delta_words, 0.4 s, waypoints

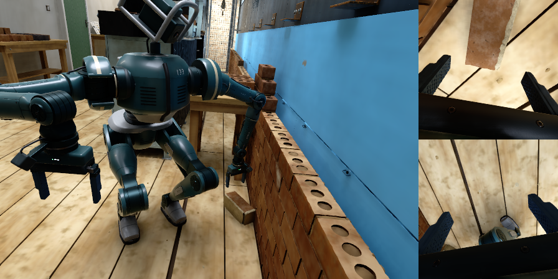R -296 363 458, 0 100 0, -100 0 2, 110. L 214 793 1200, 0 100 0, -87 0 -50, 104. Base. Camera 979, 3 40 92, 100 -7 0

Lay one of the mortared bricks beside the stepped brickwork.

R right 0 L right 15 down 122 near 18 B500500500
